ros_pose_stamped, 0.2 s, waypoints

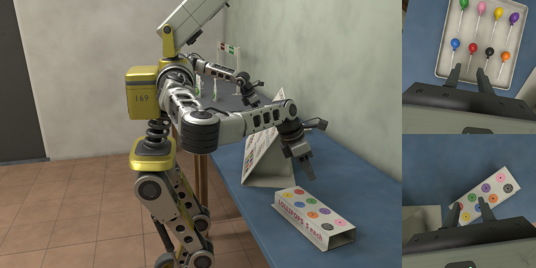R 436 -345 145, 42 -2 -91, -4 -100 0, 42. L 444 427 74, 42 8 -90, 18 -98 0, 37. Base. Camera 98 -1196 610, 3 93 -36, 100 -4 -2
right_pose: {position: {x: 0.4362, y: -0.3451, z: 0.1446}, orientation: {x: 0.976, y: -0.021, z: 0.216, w: 0.004}}
right_gripper: {position: 0.0424}
left_pose: {position: {x: 0.4442, y: 0.4269, z: 0.0736}, orientation: {x: -0.971, y: -0.089, z: -0.219, w: 0.020}}
left_gripper: {position: 0.0370}
base: {forward: 0.0000, left: 0.0000, turn_left: 0.000}

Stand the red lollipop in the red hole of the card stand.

right_pose: {position: {x: 0.4362, y: -0.3451, z: 0.1447}, orientation: {x: 0.976, y: -0.021, z: 0.216, w: 0.004}}
left_pose: {position: {x: 0.4572, y: 0.4261, z: 0.0466}, orientation: {x: -0.972, y: -0.084, z: -0.219, w: 0.019}}
left_gripper: {position: 0.0260}
base: {forward: -0.0001, left: 0.0000, turn_left: 0.000}
